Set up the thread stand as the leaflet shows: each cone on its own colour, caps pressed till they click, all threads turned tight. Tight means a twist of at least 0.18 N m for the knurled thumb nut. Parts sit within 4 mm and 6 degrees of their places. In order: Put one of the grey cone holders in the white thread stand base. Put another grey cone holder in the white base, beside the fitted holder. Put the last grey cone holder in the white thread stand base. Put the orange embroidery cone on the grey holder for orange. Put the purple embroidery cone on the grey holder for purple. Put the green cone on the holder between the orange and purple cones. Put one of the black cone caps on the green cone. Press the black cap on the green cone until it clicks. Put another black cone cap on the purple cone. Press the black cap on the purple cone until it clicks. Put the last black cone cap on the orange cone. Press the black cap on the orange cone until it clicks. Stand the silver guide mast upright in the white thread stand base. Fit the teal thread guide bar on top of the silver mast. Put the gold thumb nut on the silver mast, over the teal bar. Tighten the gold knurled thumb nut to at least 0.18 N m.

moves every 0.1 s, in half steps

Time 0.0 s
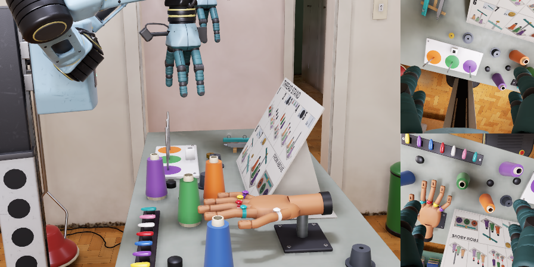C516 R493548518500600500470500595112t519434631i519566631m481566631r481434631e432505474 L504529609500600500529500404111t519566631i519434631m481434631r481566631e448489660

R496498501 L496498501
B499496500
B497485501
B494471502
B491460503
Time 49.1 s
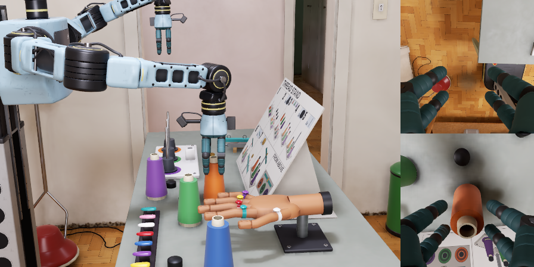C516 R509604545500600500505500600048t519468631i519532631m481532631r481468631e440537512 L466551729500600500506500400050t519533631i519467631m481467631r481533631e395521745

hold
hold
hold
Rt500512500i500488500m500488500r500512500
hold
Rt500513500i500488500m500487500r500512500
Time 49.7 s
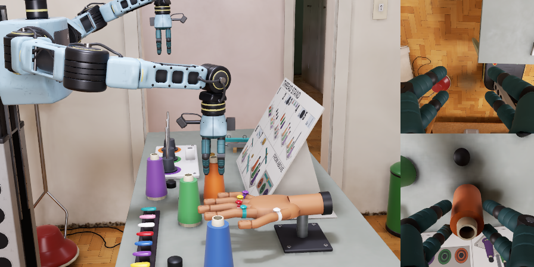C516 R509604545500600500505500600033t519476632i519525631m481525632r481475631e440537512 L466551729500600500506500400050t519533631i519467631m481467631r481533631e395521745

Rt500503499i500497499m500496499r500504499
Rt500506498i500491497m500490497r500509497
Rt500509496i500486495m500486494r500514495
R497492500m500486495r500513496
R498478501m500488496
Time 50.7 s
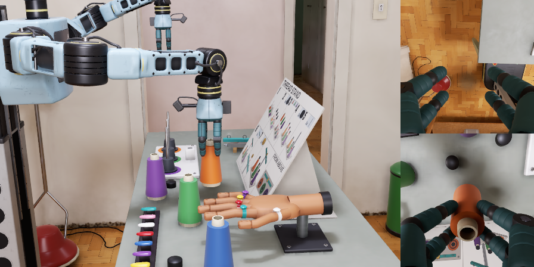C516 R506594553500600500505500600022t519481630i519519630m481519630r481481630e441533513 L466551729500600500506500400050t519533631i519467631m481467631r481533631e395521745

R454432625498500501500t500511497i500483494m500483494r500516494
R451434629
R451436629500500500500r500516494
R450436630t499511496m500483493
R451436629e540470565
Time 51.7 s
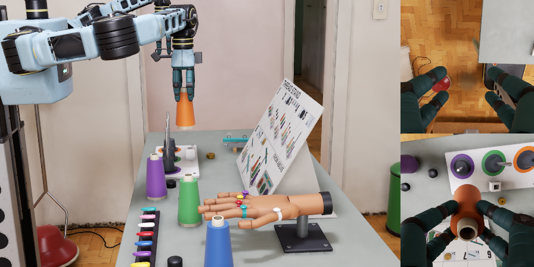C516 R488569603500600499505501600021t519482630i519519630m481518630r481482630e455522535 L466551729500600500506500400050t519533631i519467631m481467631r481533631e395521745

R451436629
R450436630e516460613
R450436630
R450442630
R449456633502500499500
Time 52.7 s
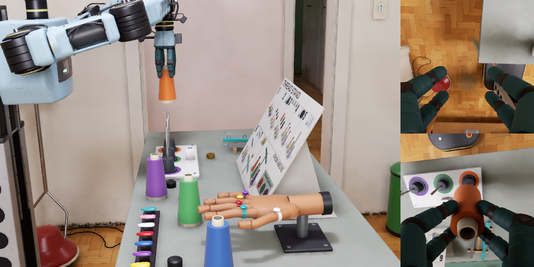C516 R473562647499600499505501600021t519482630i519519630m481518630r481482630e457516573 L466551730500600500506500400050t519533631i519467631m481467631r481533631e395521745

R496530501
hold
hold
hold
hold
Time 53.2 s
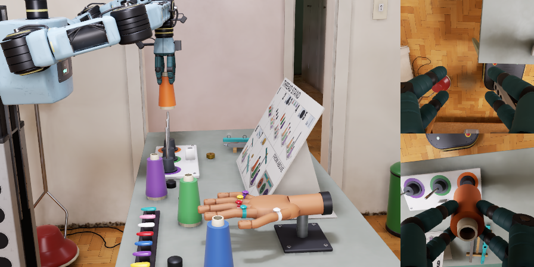C516 R473565647500600500505500600021t519482630i519519630m481518630r481482630e457518572 L466551730500600500506500400050t519533631i519467631m481467631r481533631e395521745

hold
hold
hold
R497498495
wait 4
R499512498
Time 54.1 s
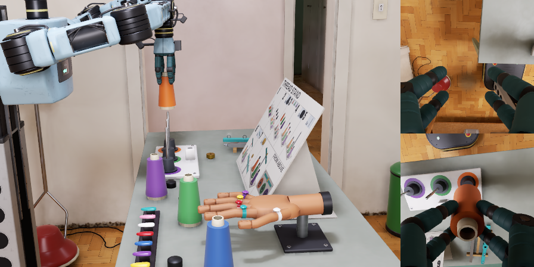C516 R473565647500600500505500600021t519482630i519519630m481518630r481482630e457518572 L466551729500600500506500400050t519533631i519467631m481467631r481533631e395521745

R500532497
R500568497
R500600497
R499624498e508558497
R496634498e506562498
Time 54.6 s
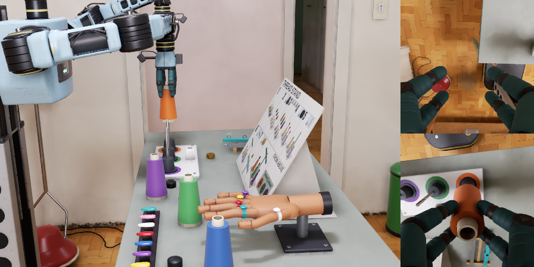C516 R473579647500600500505500600021t519482630i519519630m481518630r481482630e459524572 L466551729500600500506500400050t519533631i519467631m481467631r481533631e395521745

R496622498e503554505
R496604498e501546502
R498576497502500499500
R498554497
R498532497
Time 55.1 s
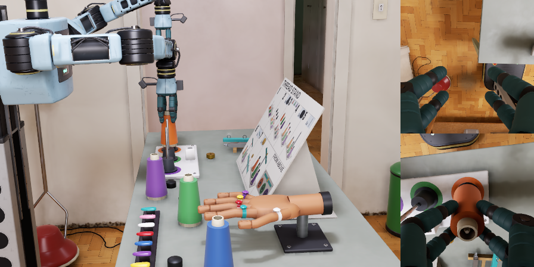C516 R473598647500600500505500600021t519482630i519519630m481518630r481482630e459533572 L466551729500600500506500400050t519533631i519467631m481467631r481533631e395521745

hold
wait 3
Rt500508497i500487495m500487495r500512495
R499496498t500503499i500495499m500496499r500504499
Rt500499500i500501500m500501500r500499500
R499492498t500497500i500503500m500503500r500497500
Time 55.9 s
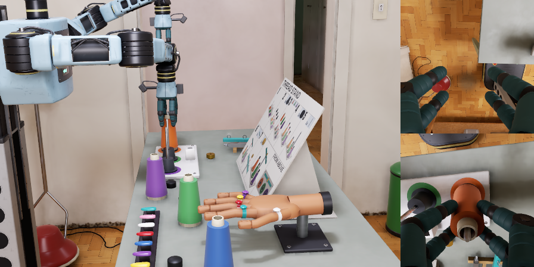C516 R473600647500600500505500600023t519481630i519520630m481519631r481481630e459534572 L466551729500600500506500400050t519533631i519467631m481467631r481533631e395521745

R496484498t500495500i500505500m500505500r500495500
R498470497t500487500i500513500m500513500r500487500
R497438492t500488500i500513500m500513500r500488500
R497410482t500492500i500508500m500508500r500492500
R497396453e503450452
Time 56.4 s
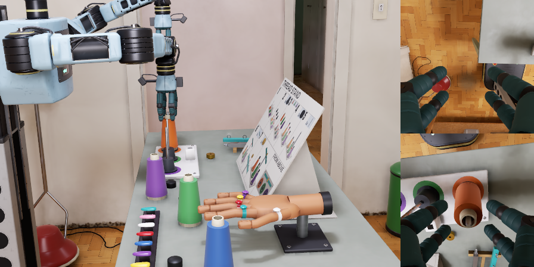C516 R473595646500600500505500600047t519468631i519531630m481531631r481470630e459530571 L466551729500600500506500400050t519533631i519467631m481467631r481533631e395521745

R495400420e502448423
R495428384i500500501r500499501e499462391
R495458360e493480371
R494484348e482494356
R492500342e472502359
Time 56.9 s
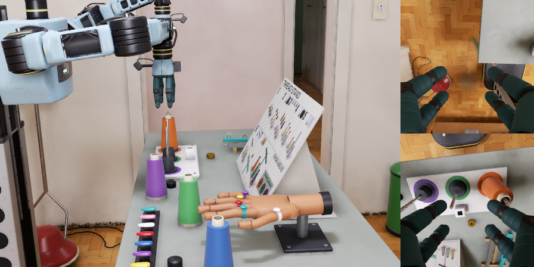C516 R473580629501600501505499600049t519467631i519533631m481532631r481467631e459524550 L466551729500600500506500400050t519533631i519467631m481467631r481533631e395521745

R492506342e459506358
R492510339e447512361
R492510339e434512363
R492512339e421516367
R492512339e411514377
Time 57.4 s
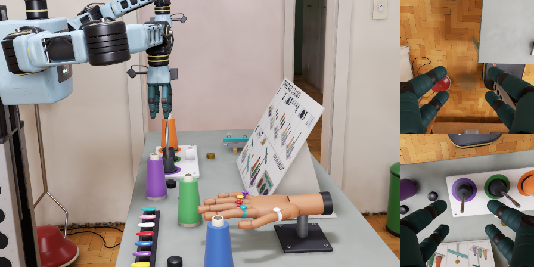C516 R472581596501600501505499600049t519467631i519533631m481532631r481467631e448525523 L466551729500600500506500400050t519533631i519467631m481467631r481533631e395521745

R491512340
R491512340
R491512340
R491516348
R491524362
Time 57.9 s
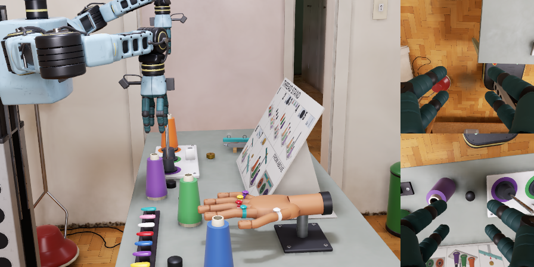C516 R471583569501600501505499600049t519467631i519533631m481532631r481467631e428529502 L466551729500600500506500400050t519533631i519467631m481467631r481533631e395521745

R493532400
R495536437498500501500
R497530471
hold
hold
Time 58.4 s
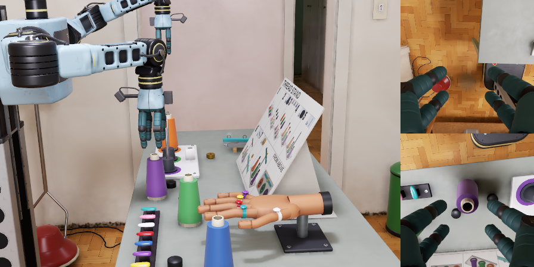C516 R470588554500600501505499600049t519467631i519533631m481532631r481467631e418532497 L466551729500600500506500400050t519533631i519467631m481467631r481533631e395521745

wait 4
R498500501
hold
R498500501
R498500501
hold
hold
R498514501t500501501r500501500
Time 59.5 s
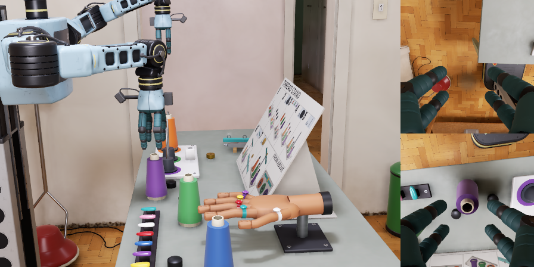C516 R470589554500600500505500600049t519467631i519533631m481532631r481467631e419532497 L466551729500600500506500400050t519533631i519467631m481467631r481533631e395521745

R498530501
R498556501
R499576498
R499576498
R499562498
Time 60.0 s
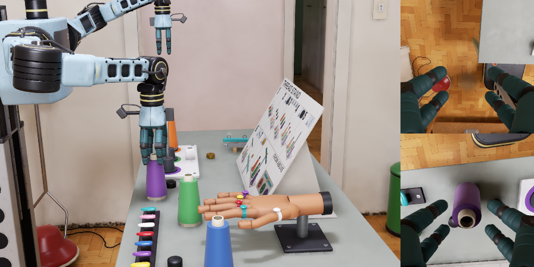C516 R471601554500600500505500600048t519468632i519533631m481532631r481468631e420534498 L466551729500600500506500400050t519533631i519467631m481467631r481533631e395521745

R497538500
hold
hold
hold
hold
Rt500507500i500494500m500494501r500506500
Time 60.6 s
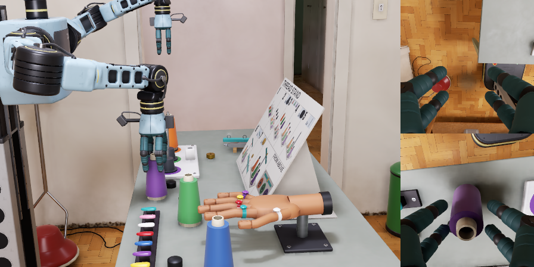C516 R470604554500600500505500600048t519468632i519533631m481532631r481468631e420535498 L466551729500600500506500400050t519533631i519467631m481467631r481533631e395521745

Rt500513500i500488500m500488501r500512500
Rt500513499i500488499m500488500r500513499
Rt500506500i500489500m500492500r500508500
Rt500504500i500494500m500494500r500506500
Rt500502499i500499499m500498499r500501499
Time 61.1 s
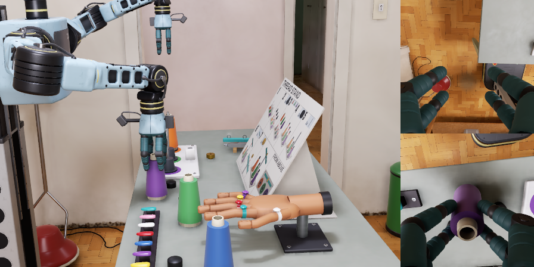C516 R470604554500600500505500600024t519480632i519521632m481521632r481479632e420535498 L466551729500600500506500400050t519533631i519467631m481467631r481533631e395521745

Rt500507497i500493497m500491497r500509497
Rt499511496i500485494m500484494r500516494
R497498500t499513495i500480492m500480492r500520492
R497486500t499510497i500484495m500483494r500515495
R497470500t500508497i500488496m500487495r500511496e502486499
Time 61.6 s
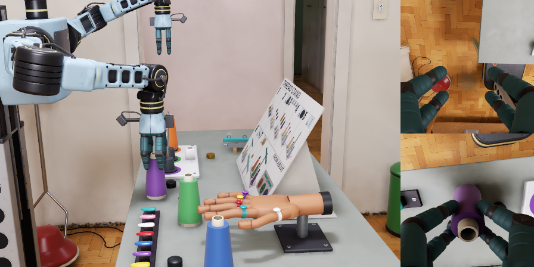C516 R470604554500600500505500600020t519483630i519519630m481519631r481482630e420535498 L466551729500600500506500400050t519533631i519467631m481467631r481533631e395521745

R500442503
R500414507
R502390523
R503380542t499509497i500486495m500485495r500514495
R505382567t499510496i500484494m500483493r500516494
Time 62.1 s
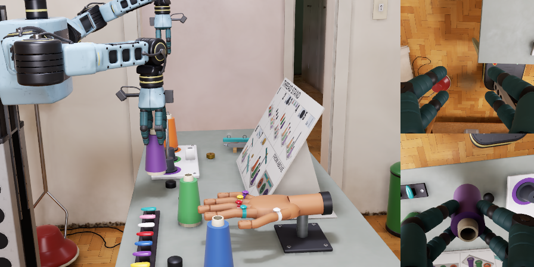C516 R471588556501600500505499600021t519483630i519519630m481519631r481482630e421531498 L466551729500600500506500400050t519533631i519467631m481467631r481533631e395521745

R509392589t499511496i500482493m500481493r500517493
R510408608e588454563
R511420620e593456574
R511428627e592454587
R509434628e586460591
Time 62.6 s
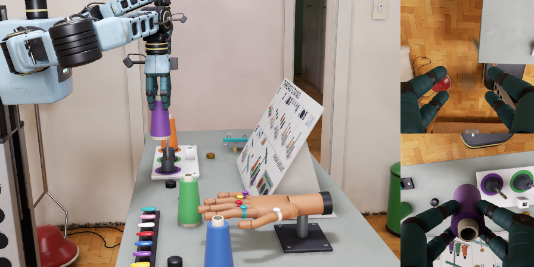C516 R473569579500600500505500600020t519483630i519519630m481519631r481482630e437523510 L466551729500600500506500400050t519533631i519467631m481467631r481533631e395521745

R508444624e577462595
R508458612e563468590
R505484580
R502506548
R499514520
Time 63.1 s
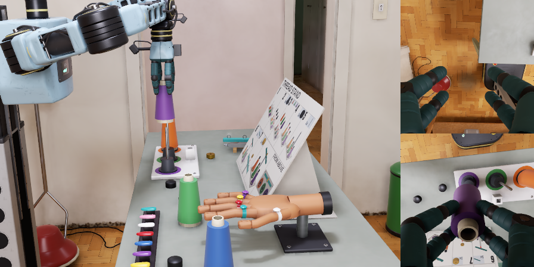C516 R475564596500600500505500600020t519483630i519519630m481519631r481482630e448518525 L466551730500600500506500400050t519533631i519467631m481467631r481533631e395521745

hold
R499506498
R499502498
hold
hold
R498510497
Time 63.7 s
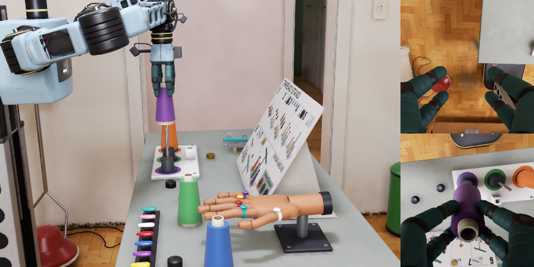C516 R475565597500600501505500600020t519483630i519519630m481519631r481482630e449518525 L466551729500600500506500400050t519533631i519467631m481467631r481533631e395521745

R498524497502500499500
R498550497
R498574497
R498598497502500499500
R498610497
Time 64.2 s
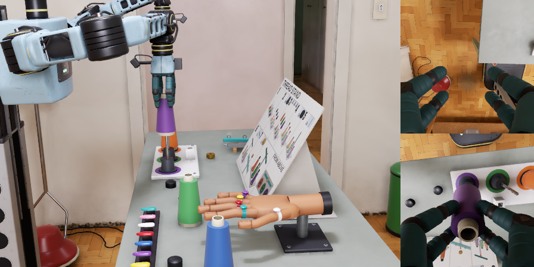C516 R475573597500600501505499600020t519483630i519519630m481519631r481482630e449523524 L466551729500600500506500400050t519533631i519467631m481467631r481533631e395521745

R498616497e504542499
R498610497
R498594497
R496574498
R497554500
